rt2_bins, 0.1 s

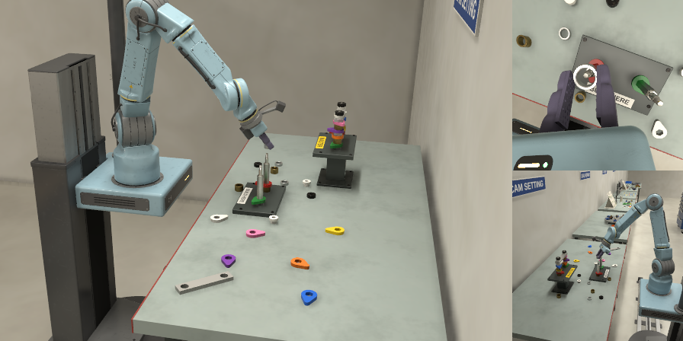R 499 -54 172, 50 28 -82, 50 -87 0, 25. Base. Camera 790 -1773 783, -17 91 -37, 98 20 2

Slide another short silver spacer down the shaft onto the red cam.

0 126 129 124 128 128 128 200 128 128 128
